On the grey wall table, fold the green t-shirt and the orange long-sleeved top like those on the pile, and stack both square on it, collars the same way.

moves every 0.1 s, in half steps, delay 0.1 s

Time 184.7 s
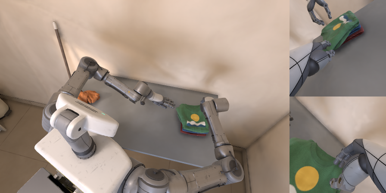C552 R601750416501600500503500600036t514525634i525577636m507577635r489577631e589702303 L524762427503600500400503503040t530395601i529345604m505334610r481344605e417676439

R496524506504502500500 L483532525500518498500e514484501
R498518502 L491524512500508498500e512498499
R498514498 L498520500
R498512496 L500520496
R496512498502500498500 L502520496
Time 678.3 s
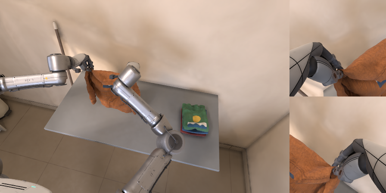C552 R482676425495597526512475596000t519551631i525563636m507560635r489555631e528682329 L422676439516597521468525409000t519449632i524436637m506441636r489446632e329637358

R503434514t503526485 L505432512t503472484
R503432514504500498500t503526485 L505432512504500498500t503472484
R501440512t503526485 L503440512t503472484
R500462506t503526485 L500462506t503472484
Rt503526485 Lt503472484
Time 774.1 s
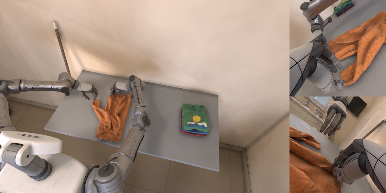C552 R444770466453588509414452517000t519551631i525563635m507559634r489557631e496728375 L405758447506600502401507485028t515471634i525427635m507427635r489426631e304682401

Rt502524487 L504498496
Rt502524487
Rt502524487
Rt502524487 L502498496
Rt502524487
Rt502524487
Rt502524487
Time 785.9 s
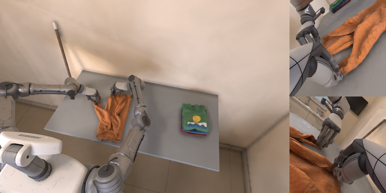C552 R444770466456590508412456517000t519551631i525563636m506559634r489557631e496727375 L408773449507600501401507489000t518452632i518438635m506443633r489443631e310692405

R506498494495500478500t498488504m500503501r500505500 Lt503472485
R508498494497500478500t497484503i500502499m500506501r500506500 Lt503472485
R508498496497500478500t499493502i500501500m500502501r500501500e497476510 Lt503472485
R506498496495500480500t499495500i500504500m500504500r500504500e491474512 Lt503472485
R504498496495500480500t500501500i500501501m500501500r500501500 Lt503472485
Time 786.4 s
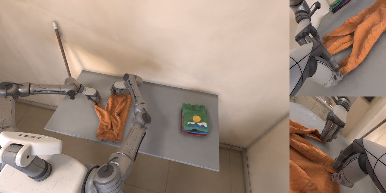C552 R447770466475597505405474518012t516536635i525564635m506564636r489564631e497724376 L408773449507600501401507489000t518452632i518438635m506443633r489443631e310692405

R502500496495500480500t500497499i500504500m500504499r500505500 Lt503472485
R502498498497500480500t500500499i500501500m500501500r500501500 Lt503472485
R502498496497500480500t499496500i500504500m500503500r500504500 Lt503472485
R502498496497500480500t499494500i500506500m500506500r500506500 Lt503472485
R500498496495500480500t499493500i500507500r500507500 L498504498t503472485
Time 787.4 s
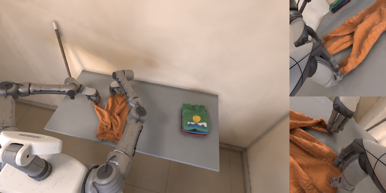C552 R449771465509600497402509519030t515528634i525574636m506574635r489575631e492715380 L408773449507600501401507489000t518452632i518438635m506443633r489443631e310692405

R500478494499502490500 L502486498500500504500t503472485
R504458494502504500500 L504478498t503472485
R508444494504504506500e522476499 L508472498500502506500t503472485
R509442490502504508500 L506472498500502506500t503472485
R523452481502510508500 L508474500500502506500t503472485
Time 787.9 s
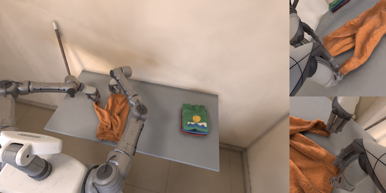C552 R449762465513599498403513521030t515527634i525574636m506574635r489575631e493711381 L409768450504600501401504489000t518452632i518438635m506443633r489443631e311689405

R542464472502516506500 L508480500500504506500t503472485
R556474465502520504500 L512484499500504506500t503472485
R560476463502520504500 L514484499500504506500t503472485
R558476461502520504500 L512484499500504506500t503472485
R558476463502520504500 L510484501t503472485
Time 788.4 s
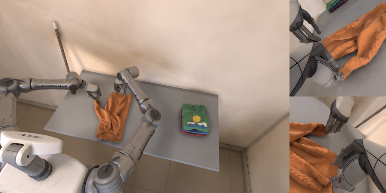C552 R461754458508600498407508536030t515527634i525574636m506574635r489575631e511711373 L411764450498600500400498492000t518452632i518438635m506443633r489443631e314686406

R558476463500520504500 L508486500500502506500t503472485
R556474463500520504500 L510486499502504506500t503472485
R556474465502520504500 L510486499502504506500t503472485
R556476465502520504500t500499500i500501500m500501500r500501500e551492455 L510484501500504506500t503472485
R556476463502520504500 L508484500t503472485
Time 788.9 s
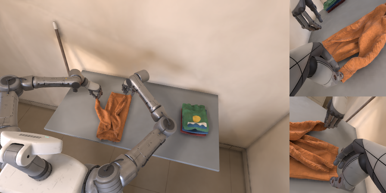C552 R476748449504600499415504553030t515527634i525574636m506574635r489575631e528712361 L413760451494600500400494495000t518452632i518438635m506443633r489443631e318684408

R556474463502520504500 L510484501500502504500t503472485
R556474463502520504500 L508486500500504506500t503472485
R556476465500520504500 L510484501500504506500t503472485
R537484476500514502500 Lt503472485
R515492489 Lt503472485
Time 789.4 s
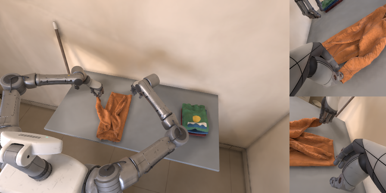C552 R491742440501600500427501568032t515527634i525575636m506575635r489576631e542710345 L416757451489599500401489498000t518452632i518438635m506443633r489443631e323682409

L498498498t503472485
R496498500 Lt503472485
Lt503472485
Lt503472485
R498498498 L498498498t503472485
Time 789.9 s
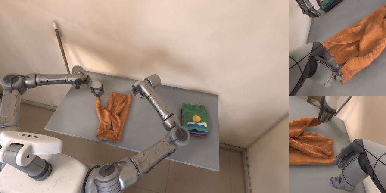C552 R491741440501600500427501568032t515527634i525575636m506575635r489576631e543709345 L416757451489599500401489498000t518452632i518438635m506443633r489443631e323682409

R498498500 L496498498t503472485
Lt503472485
Lt503472485
Lt503472485
Lt503472485
L504498498500502502500t503472485
L514496501502504506500t503472485e532494508
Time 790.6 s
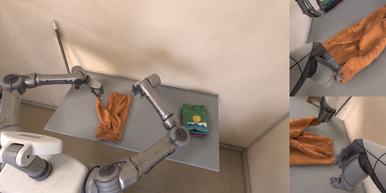C552 R491741440501600500427501568032t515527634i525575636m506575635r489576631e542709346 L415757451489599500401489498000t518452632i518438635m506443633r489443631e323682409

L524494503502504508500t503472485
L530494504501504510500t503472485
L530496502501506510500t503472485
L530496502501506510500t503472485
L528494504501506510500t503472485
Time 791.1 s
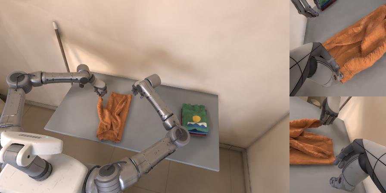C552 R491741440501600500427501568032t515527634i525575636m506575635r489576631e542709346 L421756453482598501402482502000t518452632i518438635m506443633r489443631e332680411

L528494504501506510500t503472485
L528494504500506508500t503472485
L528496502500506508500t503472485
L528498502501506510500t503472485
R498498498 L530504500503506512500t503472485
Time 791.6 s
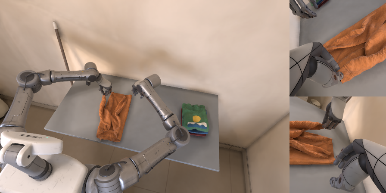C552 R491741440501600500427501568032t515527634i525575636m506575635r489576631e542709346 L429755454474596502404474508000t518452632i518438635m506443633r489443631e345680413

L530510500503506512500t503472485e564504500
L530512500503506512500t503472485
L532512500503508512500t503472485
L530512498503508512500t503472485
L530512498503508512500t503472485
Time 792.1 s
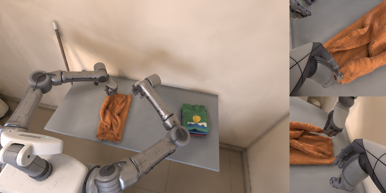C552 R492741440501600500427501568032t515527634i525575636m506575635r489576631e542709345 L438758455462592506409462513000t518452632i518438635m506443633r489443631e363682413

L530512500503506512500t503472485
L528514500501506512500t503472485
L526518498503506512500t503472485
L522524495503504512500t503472485
L520524495503504512500t503472485
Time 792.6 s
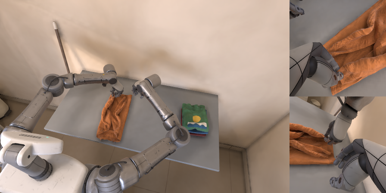C552 R492742440501600500427501568032t515527634i525575636m506575635r489576631e542709346 L445763455452587510415451518000t518452632i518438635m506443633r489443631e379686410

L520524497503504512500t503472485
L520524497505504512500t503472485
L516522495503502510500t503472485
L508510496t503472485
Lt503472485
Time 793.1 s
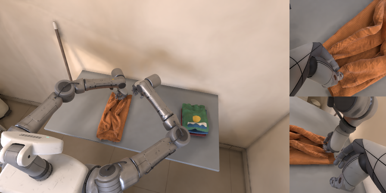C552 R492742440501600500427501568032t515527634i525575636m506575635r489576631e542709346 L451769455444582513421442519000t518452632i518438635m506443633r489443631e392692405

L494498498t503472485
R496498498 Lt503472485
Lt503472485
Lt503472485
Lt503472485
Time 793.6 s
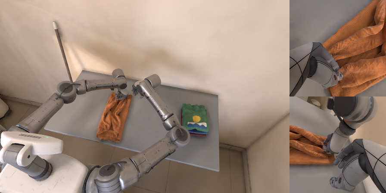C552 R491742440501600500427501568032t515527634i525575636m506575635r489576631e542709346 L450769456444582513421442519000t518452632i518438635m506443633r489443631e392692405

Lt503472485
L494496496t503472485
Lt503472485
Lt503472485
Lt503472485
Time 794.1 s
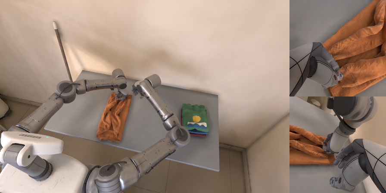C552 R492742440501600500427501568032t515527634i525575636m506575635r489576631e542709345 L450769455444582513421442518000t518452632i518438635m506443633r489443631e391692405

Lt503472485
Lt503472485
Lt503472485
Lt503472485
Lt503472485
Lt503472485
Lt503472485
Lt503472485
Lt503472485
Lt503472485
Lt503472485
Lt503472485
Lt503472485
Lt503472485
Lt503472485
Lt503472485
Lt503472485
Lt503472485
Lt503472485
Lt503472485
Lt503472485
Lt503472485
Lt503472485
Lt503472485
Lt503472485
Lt503472485
Lt503472485
Lt503472485
Lt503472485
Lt503472485
L496498498500500498500t503474487i503520492m500505498
L498500496499500490500t501484493i504514495m500502499r500499500
L500500496497500484500t499502500i504506498m501496501r500494500e477504509
L500500496495500480500t498511502i503499500m501494502r500493500
L500502496495500480500t498512503i502499500
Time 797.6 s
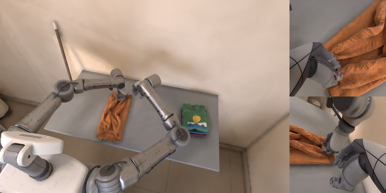C552 R492741440501600500427501568032t515527634i525575636m506575635r489576631e542709345 L451769455450586512416449519000t518453632i523438635m506440634r489440631e388692407

L500502496495500480500t498514502i502494500m500494501r500495500
L502500496495500478500t499506501i501496500m500497500e473510510
L498500498495500478500t499504500i500496500m500496500r500496500
L496496498495500480500t500500499
L494496498493500480500t500502500i500497501m500496501r500496500
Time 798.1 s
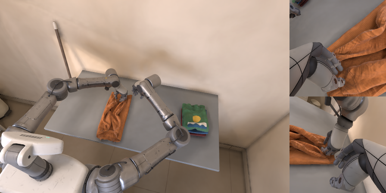C552 R492742440501600500427501568032t515527634i525575636m506575635r489576631e542710345 L453770455469595508408468521018t516467634i525433635m507433635r489432631e376693411

L494498498493500478500i500498500m500497500
L494498498495500478500t499503500i500497500m500497500r500497500
L496498498495500480500m500498500r500498500
L496498498495500480500t500503500i500497500m500497500r500497500
L496498498495500478500
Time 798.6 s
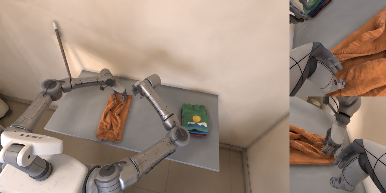C552 R491742440501600500427501568032t515527634i525575636m506575635r489576631e542710345 L453771455485599503404485523024t515469634i525429635m507429635r489429631e368696412

L494496498495500480500t500502500i500498500m500498500r500498500e480520503
L496496498495500482500
L496496498495500482500t500501500i500499500m500499500
L496496498495500480500t500501500i500499500r500499500
L494494500495500480500
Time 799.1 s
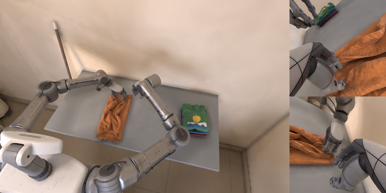C552 R492742440501600500427501568032t515527634i525575636m506575635r489576631e542709345 L454770454503600499403503523029t515472634i525427635m507427635r489426631e360701413

L494486500497498484500
L496468498498496492500
L496450496
L496442496500496500500e494466504
L486448491500494500500r500501500e486466505
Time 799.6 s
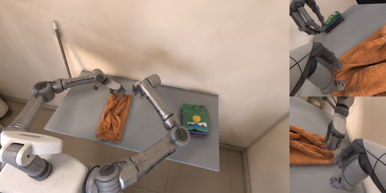C552 R491742440501600500427501568032t515527634i525575636m506575635r489576631e543709345 L453763455513599498403513521030t515472634i525426635m507426635r488426631e353702413

L463464486500492500500e460472504
L441478481500492500500t500499500e434478498
L431484478500492500500t500495499i500503499m500502499e430480496
L431482480500492502500t500499500i500502500m500502500r500501500
L435484478498492502500t500496499i500502500m500501500
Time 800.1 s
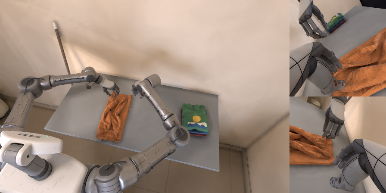C552 R491742440501600500427501568032t515527634i525575636m506575635r489576631e542709345 L442755451512599499402512514026t515470634i525428635m507427635r489426631e339692413

L435482478498494502500t500502501i500499501
L435484478500494502500t500499500i500501500r500501500
L435484478500492502500t500495499i500504499m500502500r500501500
L435484478500492502500t500501500i500501500m500499500r500501500e443480481
L435482478498492500500t500496500i500502500m500501500r500502500e443474477
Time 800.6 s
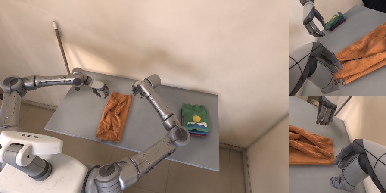C552 R491742440501600500427501568032t515527634i525575636m506575635r489576631e542709345 L425751446511599500401511507021t516467633i525430635m507429635r489428631e321687409

L435482478498492502500t499503501i500499501r500501500e445476475
L435484478500492502500t499500500i500501500r500501500
L435484478500492502500t500495499i499504499m500502500
L445486481500494502500t500499500i500501500
L471490488t500501500i500499500
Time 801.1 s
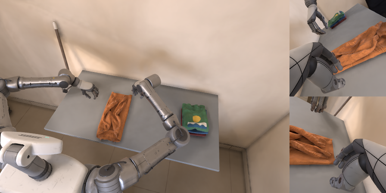C552 R491741440501600500427501568032t515527634i525575636m506575635r489576631e542710345 L407747440510600501400510499018t516465634i524433635m507430635r489429631e302679400

hold
L502500498
hold
hold
hold
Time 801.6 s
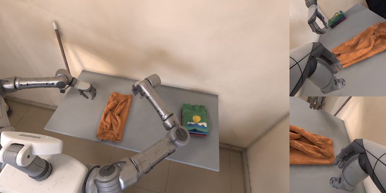C552 R491742440501600499427501568032t515527634i525575636m506575635r489576631e542710346 L406747440509600501400509499022t515469634i525430635m507431635r489429631e301679399

hold
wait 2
Lt501494500i501490502m500497501
L500498498t504475497i503463499m500479506r500489503
Lt510450486i503440489m500444502r498465502
Lt513437471i503432473m499419482r495435490
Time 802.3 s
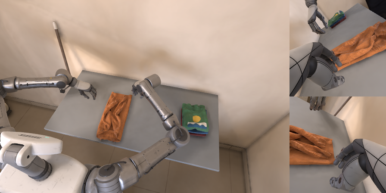C552 R491742440501600500427501568032t515527634i525575636m506575635r489576631e542710346 L406747440509600500400509499028t519446632i527396635m507407641r488417634e302679399

Lt510452472i501453474m498433475r493429473
Lt507471477m498463478
Lt503490490r497478482
Lt501496495i500496495m500492492r499493493
L500500496
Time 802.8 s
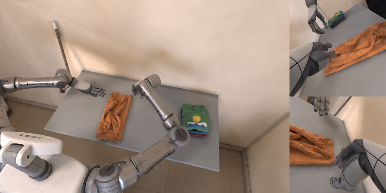C552 R491742440501600500427501568032t515527634i525575636m506575635r489576631e542710346 L406747440509600501400509499036t530397602i529349609m505340616r481346607e302679399

L495514484500502496500t500499499i500497496
L490534469498506492500
L484546459499508490500
L484546457499510490500e481534491
L486546457499510490500e482532491
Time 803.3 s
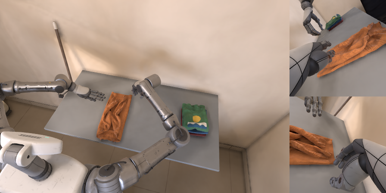C552 R491742440501600500427501568032t515527634i525575636m506575635r489576631e542710345 L404754433515599499401515503039t530395601i529345605m505335611r481344606e298683397

L488548457501510490500e481538489
L486548457499510490500e483540489
L486546459499508490500
L498540468499506490500
L509534481498506492500
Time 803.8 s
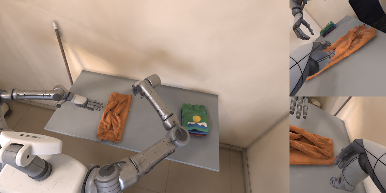C552 R491742440501600500427501568032t515527634i525575636m506575635r489576631e542709345 L401766423524597497404524511039t530395601i529345605m505334611r481344606e292692394

L517530487498504494500
L521528489500504494500
L519528487500502494500
L519526489500502494500
L517522491498502496500
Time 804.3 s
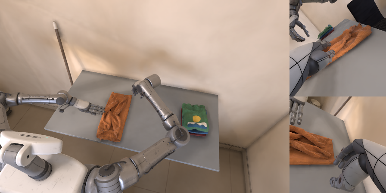C552 R491742440501600500427501568032t515527634i525575636m506575635r489576631e542709346 L407775420530595495406530514039t530395601i529345605m505334611r481344606e294702395

L514516493
L514514493
L514514495e517506511
L508510494
hold
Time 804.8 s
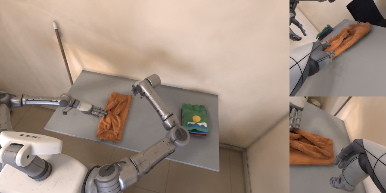C552 R491742440501600500427501568032t515527634i525575636m506575635r489576631e542709345 L410779419531595494406531515039t530395601i529345605m505334611r481344606e297705396

L500498498
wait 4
L500498498
hold
hold
L500500498
L500502498
L500504498
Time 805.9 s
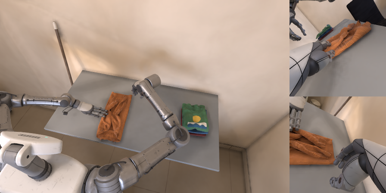C552 R491742440501600500427501568032t515527634i525575636m506575635r489576631e542709345 L410780419531595495406531515039t530395601i529345605m505334611r481344606e298705397

L500506498
L500508498
L500506498
L500506498
hold
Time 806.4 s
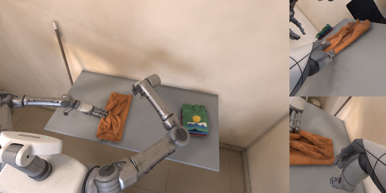C552 R491742440501600500427501568032t515527634i525575636m506575635r489576631e542709345 L410782419531595495406531515039t530395601i529345605m505334611r481344606e298706397

L498504496
L498504496
L500506498
L500506498
L500504498
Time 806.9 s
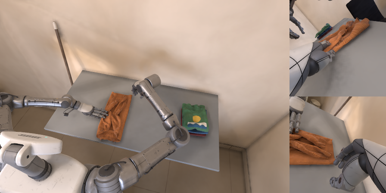C552 R491742440501600500427501568032t515527634i525575636m506575635r489576631e542709345 L410783419531595495406531515039t530395601i529345605m505334610r481344606e298707397

L500502498
hold
hold
hold
L504478496502500502500
L508456496502500504500
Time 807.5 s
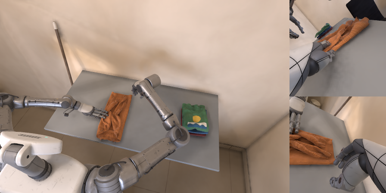C552 R491742440501600500427501568032t515527634i525575636m506575635r489576631e542709345 L410784419531595495406531515039t530395601i529345605m505334610r481344605e298708396

L510442497502500504500
L512446497502500504500
L526460496
L542472496e539480524
L550480495
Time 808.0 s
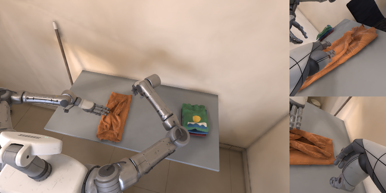C552 R491741440501600500427501568032t515527634i525575636m506575635r489576631e542709345 L415772418528596496405528515039t530395601i529345605m505334610r481344605e300699399

L552482495
L551492491
L547500489
L545508489502500500500
L543510490
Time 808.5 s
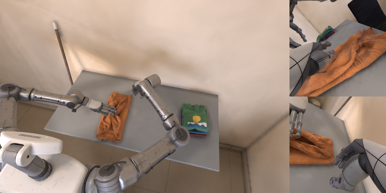C552 R491742440501600500427501568032t515527634i525575636m506575635r489576631e542709345 L428770417527596496405528515039t530395601i529345605m505334610r481344605e311696405

L530518494
L516528495e522518507
L508532498
L506530496
L502518496
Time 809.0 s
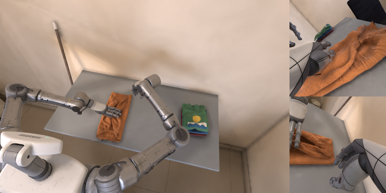C552 R491742440501600500427501568032t515527634i525575636m506575635r489576631e542710345 L435777417527596496405527516039t530395601i529345605m505334610r481344605e319701408

L500506498
L500498498500500500500
hold
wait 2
L498502496
L498504496
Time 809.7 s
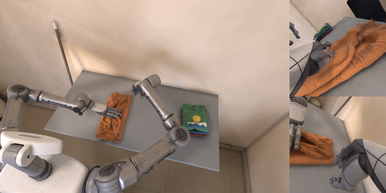C552 R491742440501600500427501568032t515527634i525575636m506575635r489576631e542710345 L435778417527596496405527516039t530395601i529345605m505334610r481344605e319702408

L500504496
L500504496
hold
L498502496
L498502496
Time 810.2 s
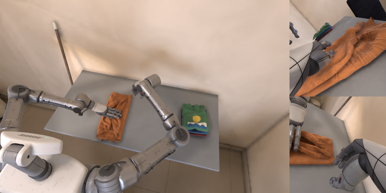C552 R491742440501600500427501568032t515527634i525575636m506575635r489576631e542710345 L435780417527596496405527516039t530395601i529345605m505334610r481344605e319703408

L500502496
L500502498
L500502498
L498502496
L498502496
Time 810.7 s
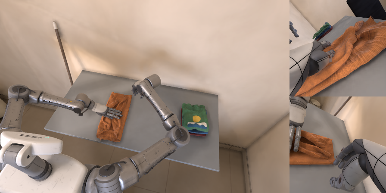C552 R491742440501600500427501568032t515527634i525575636m506575635r489576631e542710345 L435781417527596496405527516039t530395601i529345605m505334610r481344605e319703408

hold
hold
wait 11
L500502496
L500504496
hold
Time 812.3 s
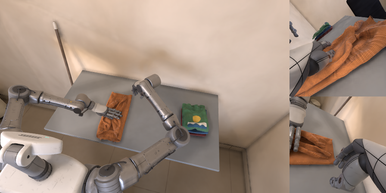C552 R491742440501600500427501568032t515527634i525575636m506575635r489576631e542710345 L435782417527596496405527516039t530395601i529345605m505334610r481344605e320704408

L498502498
L498502498
L498504498
L500504496
hold
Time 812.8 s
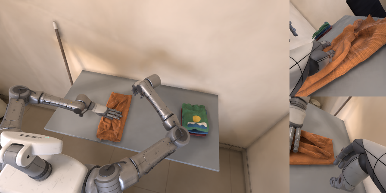C552 R491742440501600500427501568032t515527634i525575636m506575635r489576631e542710345 L435783417527596496405527516039t531395601i529345605m505334610r481344605e320705408

L500502498
L498502498
L498502496t500501501
L498502496
L500504496
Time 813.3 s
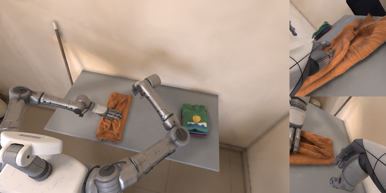C552 R491742440501600500427501568032t515527634i525575636m506575635r489576631e542710345 L435784417527596496405528516039t531395600i529345605m505334610r481344605e320705408

hold
Lt499502503
L498502498
hold
Lt499503504
